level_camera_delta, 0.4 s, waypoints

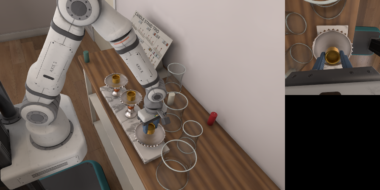R 76 735 551, 0 100 0, -83 0 -56, 41. Base. Camera 865, 4 70 71, 100 -6 0

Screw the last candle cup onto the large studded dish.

R501508501500505500494
